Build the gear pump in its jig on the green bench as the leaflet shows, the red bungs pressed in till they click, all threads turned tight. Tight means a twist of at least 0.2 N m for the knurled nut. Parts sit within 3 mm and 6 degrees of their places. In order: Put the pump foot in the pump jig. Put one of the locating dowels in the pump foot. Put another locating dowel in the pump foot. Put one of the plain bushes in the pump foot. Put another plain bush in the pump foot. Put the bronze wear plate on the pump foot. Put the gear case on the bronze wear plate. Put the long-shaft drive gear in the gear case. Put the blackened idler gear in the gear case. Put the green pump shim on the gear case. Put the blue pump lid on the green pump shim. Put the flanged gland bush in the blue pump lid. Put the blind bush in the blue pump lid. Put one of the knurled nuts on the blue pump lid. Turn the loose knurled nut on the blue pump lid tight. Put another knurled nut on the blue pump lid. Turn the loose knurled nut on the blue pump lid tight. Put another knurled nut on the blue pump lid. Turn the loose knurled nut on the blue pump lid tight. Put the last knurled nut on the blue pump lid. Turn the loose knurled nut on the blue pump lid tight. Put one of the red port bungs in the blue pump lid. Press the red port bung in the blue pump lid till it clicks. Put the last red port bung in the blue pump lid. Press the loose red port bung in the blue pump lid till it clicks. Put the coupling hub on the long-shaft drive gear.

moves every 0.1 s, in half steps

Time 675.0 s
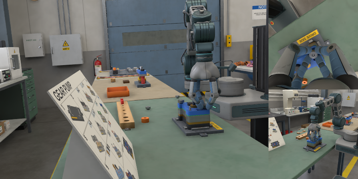C509 R561553494501600500403501475020t500481657i519500657m500520657r481500658e570461560

R498498499499622502500
R498498499500622500500
R498500499500622500500
R498498499500622500500
R498498499500622500500
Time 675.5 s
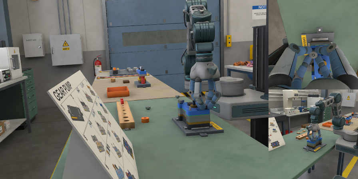C509 R561553494501600500427500568020t500481657i519500657m500520657r480500658e570460560

R498500499500622500500
R498498499500614500500t500507496i489500494m500488494r513500494
R500498500500572500500t500502499i496500498m500496498r504500498
Rt500499500i501500500m500501500r499500500
R500498500499504502500t500497500i503500500m500503500r497500500
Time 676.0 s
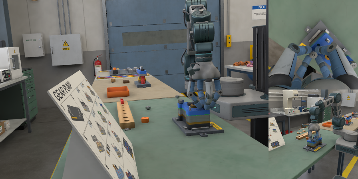C509 R561553494501600500495500600023t500480657i521500657m500522658r479500658e570460560

Rt500495500i505500500m500505500r495500500
R500500500t500493500i507500500m500506499r493500499
Ri505500500m500504499r495500499e499516502
Rt500497500m500502500r498500500e499514502
R499500502500492500500
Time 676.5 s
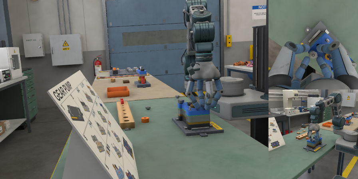C509 R561553494500600499494501600035t500473657i527500657m500527657r473500658e570460560

R500494500500450500500
R500490500500406500500
R502492501500384500500
R500498500500378500500
R500500500500378500500
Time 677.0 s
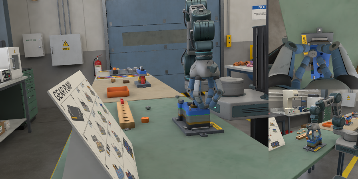C509 R561551494500600500418501558036t500473657i527500657m500528658r473500658e570460561

R500500500500378500500
R500500500500378500500
R500500500500378500500
R500500500500378500500
R500500500500378500500
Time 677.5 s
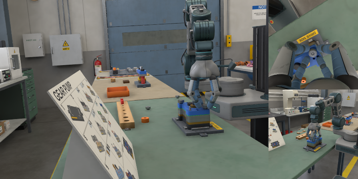C509 R561551494500600500412500452036t500473657i527500657m500528658r473500658e570460561

R500500500500378500500
R500500500500378500500
R500500500500380500500
R500500500500380500500
R500500500500378500500
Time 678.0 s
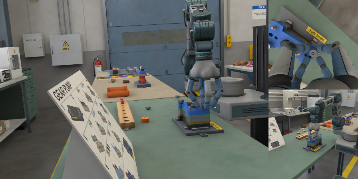C509 R561551494501600500504500400036t500473657i527500657m500528658r473500658e570460560

R499500502500378500500
R499500502500378500500
R500498500500378500500e499510506
R502498501500378500500
R501500503498378499500
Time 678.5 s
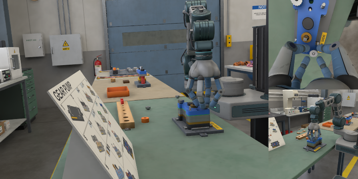C509 R561551494500600500587500450036t500473657i527500657m500528658r473500658e570461561

R501502498498378499500
R501500498499380502500
R500500500499380502500
R500500500500378500500
R500504500500378500500
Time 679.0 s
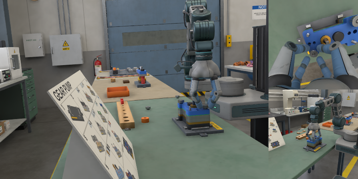C509 R561551494501600500576499565036t500473657i527500657m500528658r473500658e570461561

R500508500500386500500
R500506500500428500500
R500502500500472500500
hold
hold
Rt500505500i495500500m500495500r506500500
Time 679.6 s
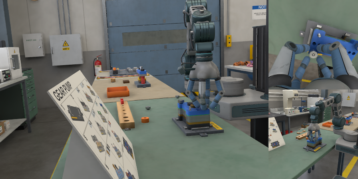C509 R561552494500600500542499591035t500473657i527500657m500528658r473500658e570461560

hold
Rt500505500m500495500r506500500
Rt500505500i495500500m500495500r506500499
Rt500505500i495500500m500495500r506500500
Rt500505500i495500500m500499500r501500500
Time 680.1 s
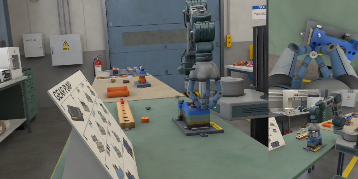C509 R561552494500600500542499591023t500480658i521500658m500522658r480500658e570461560

Rt500507497i489500495m500488494r512500494
Rt500522486i466500477m500464476r536500475
Rt500529479i457500465m500455465r545500464
Rt500528481i458500467m500457467r543500466
R500498500498508499500t500527482
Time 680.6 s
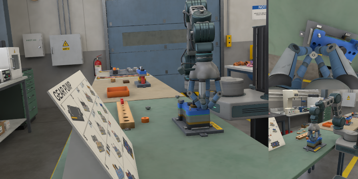C509 R561553494500600500542499591018t500483656i519500657m500520657r482500657e570461560

R500498500499550502500i459500468
R500498500499594502500
R500498500500616500500t500528481i457500465m500455464r545500463
R500498500500620500500t500531477i453500458m500452457r548500456
R500498500500620500500t500535473i450500451m500448450r551500449e498504503
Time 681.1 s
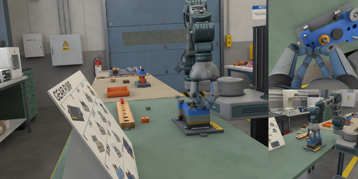C509 R561553494500600500594500534018t500483656i519500657m500520657r482500657e570461560

R500498500500620500500t500536471i449500448m500447447r553500446
R501498498500620500500t500536472r552500447
R501498498500622500500
R501498498500622500500
R501498498500620500500
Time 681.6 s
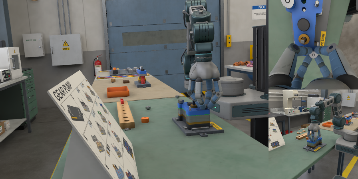C509 R561553494501600500580499440017t500483656i518500657m500519657r482500657e570461561

R499498497502620501500
R500498496500620500500
R499498497500622500500
R499498497500622500500
R499498497500620500500
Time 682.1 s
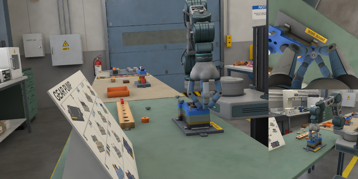C509 R561553495500600500472500404017t500483656i518500657m500519657r482500657e570460561

R498498496500616500500
R498498496500596500500
R498498496500572500500
R498498496500560500500
R498498496500556500500
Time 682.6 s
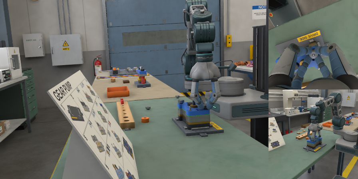C509 R561553494500600500412500453017t500483656i518500657m500519657r482500657e570460560

R497498498500556500500
R497498498498558499500
R497498498498558499500
R497498498500558500500
R497498498500558500500
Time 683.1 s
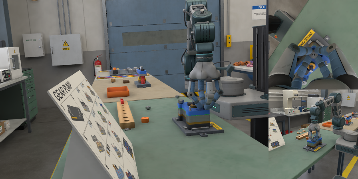C509 R561553494500600500400500502017t500483656i518500657m500519657r482500657e570460560

R497498498500556500500
R497498498500544500500
R497498498500532500500
R497498498498524499500
R500500500500494500500
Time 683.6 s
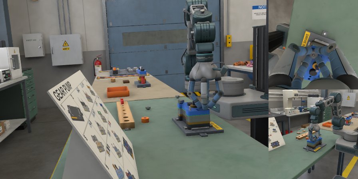C509 R561553494500600500406500534017t500483656i518500657m500519657r482500657e570460560

hold
hold
hold
hold
R500500500500508500500
R500500500500512500500t500535473i449501447r553501446
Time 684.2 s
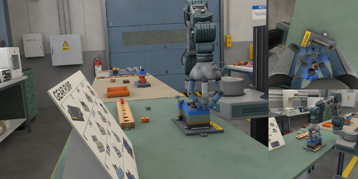C509 R561553494500600501405500530017t500483656i518500657m500519657r482500657e571460560

hold
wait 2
Rt500519489i468501479m499467479r533501478
Rt500499500i500500501m500499500r499500500
Rt500498500i502500500m500502500r498500500
Rt500496500i504500500m500504500r496500500
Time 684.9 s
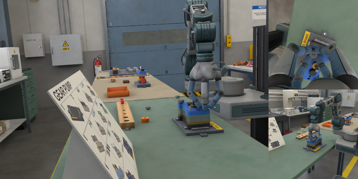C509 R561553494500600501405499532021t500481656i520500658m500521658r480500658e571460560

Rt500494500i506500499m500505499r494500499
Rt500493500i507500499m500506499r493500499
R499500502500502500500t500495501i504500500m500504500r496500500
Rm500501500
R500486500t500498501i502500501m500501501r498500501
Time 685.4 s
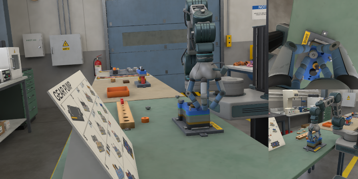C509 R561553494500600501406500534035t500473657i527500657m500527657r473500657e571460560

R500464500
R492444514500492500500r499500500
R481434537500478500500
R469446565501466498500
R460476583501456498500
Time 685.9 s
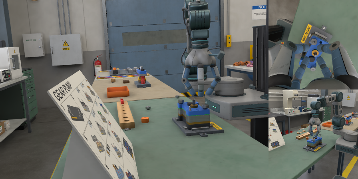C509 R558540502500600500402500520037t500472657i528500658m500528658r472500657e571457570

R454502591500450500500
R453514593500448500500
R454520594500448500500
R454522594500448500500
R453522593502448501500
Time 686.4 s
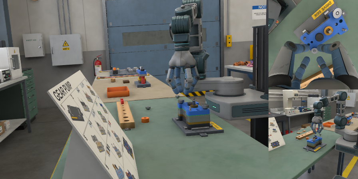C509 R545543526500600499404500473037t500472657i528500658m500528658r472500657e573455589

R454522591502448501500
R455524592500448500500
R454524594500448500500
R454522594502448501500
R454522591502448501500
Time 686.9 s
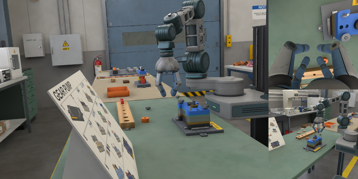C509 R533550551500600499427500432037t500472657i528500658m500528658r472500657e577455600

R454522591502448501500
R455522592500448500500
R455524592500448500500
R454526591502448501500
R455530589502450501500
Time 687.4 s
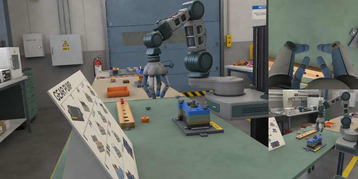C509 R521556575501600499466500406037t500472657i528500658m500528658r472500657e576456606

R456536588502452501500
R465540572502460501500
R479540543502474501500
R490528517501488503500
R497512505
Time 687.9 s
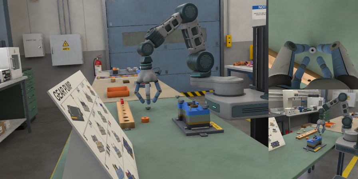C509 R513565590501600500494500400037t500472657i528500658m500528658r472500657e569458608

hold
R500500500500500500500
hold
hold
R498504496
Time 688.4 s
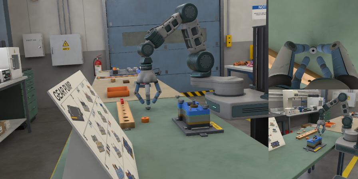C509 R513566591500600500495500400037t500472657i528500658m500528658r472500657e568458608

R496510495500498500500
R496516495
R498520499
R500526500
R500528500
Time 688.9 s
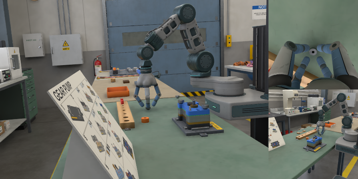C509 R512570590500600500496500400037t500472657i528500658m500528658r472500657e565459606

R500522500
R500512500
hold
R500500500
Rt500505500i495500500m500494500r505500500
hold
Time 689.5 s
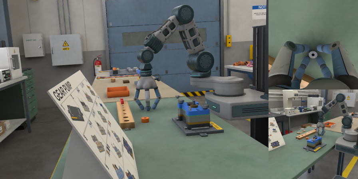C509 R512574590500600500496500400035t500473657i528500658m500527658r472500657e563460606

Rt500505500i495500500m500494500r505500500
Rt500505500i495500500m500494500r505500500
Rt500505500i495500500m500494500r505500500
Rt500505500i495500500m500494500r505500500
Rt500501500i499500500m500498499r501500500
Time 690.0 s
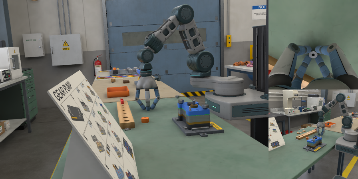C509 R512573590500600500496500400023t500479658i521500658m500521659r479500658e563460606

Rt500505497i492500496m500491495r507500496
Rt500510494i485500492m500484491r514500492
Rt500513493i481500490m500480489r518500490
Rr517500491
hold
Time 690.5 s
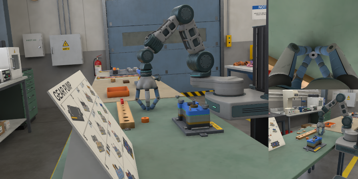C509 R512574590500600500496500400020t500480657i519500657m500519657r481500657e563460606

Rt500511495
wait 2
R509482489500488500500
R517466475500474500500
R530458457500458500500
R540460444500444500500
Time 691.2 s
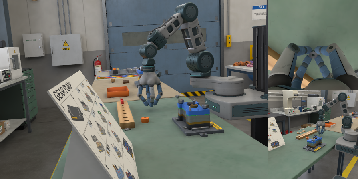C509 R516568585500600500513500401020t500480657i519500657m500519657r481500657e568458606

R544464437500438500500
R545468436499436497500
R545472436499436497500
R544474437498436499500
R544474437498436499500
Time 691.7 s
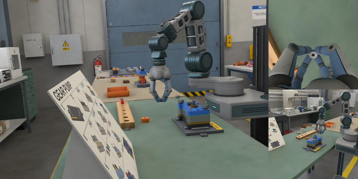C509 R529559567500600499570499429020t500480657i519500657m500519657r481500657e577456605

R544472437501436498500
R544472437501436498500
R545474436498438499500
R544474437498438499500
R544474437498436499500
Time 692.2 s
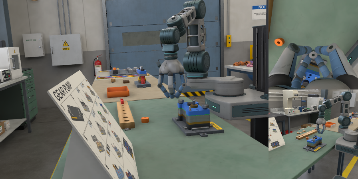C509 R541551550501600500598499480020t500480657i519500657m500519657r481500657e578455603

R544474437501436498500
R544474437501436498500
R545476436498436499500
R544478437498438499500
R544484437501438498500
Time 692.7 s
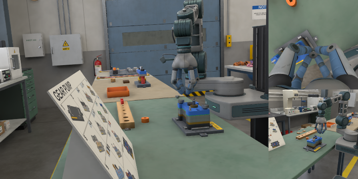C509 R552545533501600501592499538020t500480657i519500657m500519657r481500657e576455597

R543494439501440498500
R532508454498454499500
R520516474498472499500
R508514491500488500500
hold
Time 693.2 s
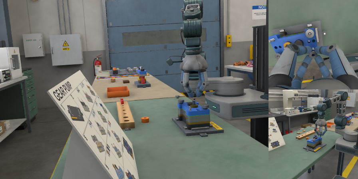C509 R558547525501600502577498564020t500480657i519500657m500519657r481500657e574455589

hold
hold
hold
hold
R500504500
R502508501
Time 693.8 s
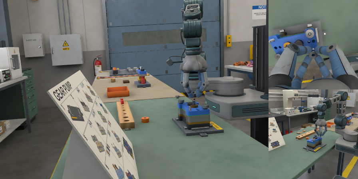C509 R558548525501600501577498564020t500480657i519500657m500519657r481500657e574455589

R502510501
R499508502
R499510502
R500510500
R500510500
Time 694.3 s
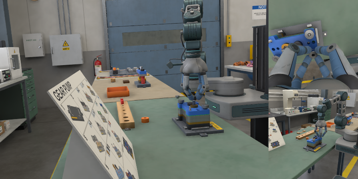C509 R558550525501600501577498564020t500480657i519500657m500519657r481500657e574455588

R500510500
R500510500
R500510500
hold
hold
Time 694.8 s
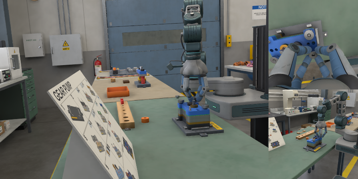C509 R558552525501600501577498564019t500481657i519500657m500519657r481500657e574455587

R498502499499546502500r515500492
R498500499499594502500t500510495i483500491m500482491r515500493
R498500499499614502500
R497500498499616502500t500509496i484500492m500483492r514500494e505506503
R498500499499616502500
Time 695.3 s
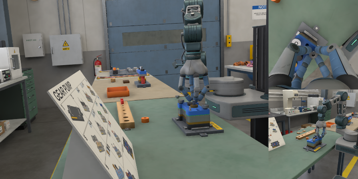C509 R558552525500600500599500485020t500481657i519500657m500519658r480500657e574456588

R498500499500616500500r513500494
R498500496500616500500i485500492r514500493
R498500499500616500500
R498500499500616500500
R498500499500614500500
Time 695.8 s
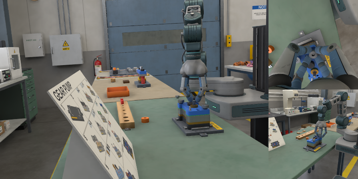C509 R558552525500600500536500407020t500480657i520500657m500519658r481500657e574456588

R498500499500614500500
R498500499500616500500
R498500499500616500500
R498500499500614500500
R498500499500614500500
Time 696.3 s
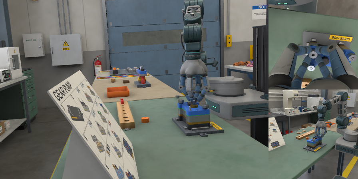C509 R558552525501600500437500422020t500480657i520500657m500519658r481500657e574456588

R498500499500614500500e506506501
R498500499500614500500
R498500499499616502500
R499500497500616500500
R498500499500614500500
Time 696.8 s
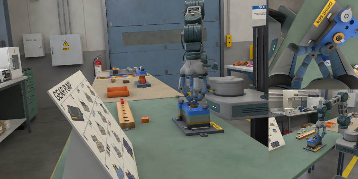C509 R558552525500600500401500516020t500480657i519500657m500519658r480500657e575457588

R498500499500614500500
R499500497500614500500
R499500497499614502500
R499500497499614502500
R499500497500616500500
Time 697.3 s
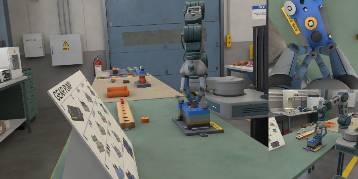C509 R558552525500600500465500593020t500480657i519500657m500519658r480500657e576457588

R499500497500608500500t500507497i489499495m500488494r511499495e506506501
R499500497500568500500t500502499i496500498m500496498r504500498
Rt500499500i501500500m500501500r499500500
R499500497499504502500t500496500i503500500m500503500r497500500
R498500499t500495500i505500500m500504500r495500500
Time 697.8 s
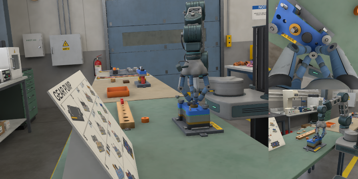C509 R558552525500600500505500600026t500478657i521500657m500523658r477500657e577458588

Rt500494500i506500500m500506499r494500500
Rr496500500
hold
R502500501500492500500m500501500
R500496500500450500500
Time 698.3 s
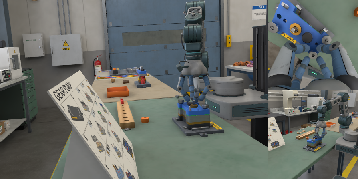C509 R558552525500600500503500600036t500473657i527500657m500528657r473500657e577458588

R500492500501406498500
R500492500501382498500
R500496500498378499500
R500500500498378499500
R500500500500378500500
